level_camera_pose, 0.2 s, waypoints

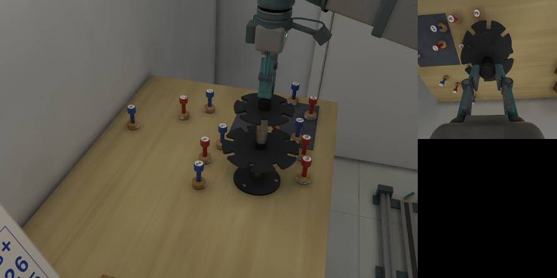R 122 419 769, 0 100 0, -30 0 -96, 30. Base. Camera 664, 1 58 81, 100 -1 0
R531605442500600500470500404030 B500500500

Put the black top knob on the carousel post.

R531605442500600500470500405021
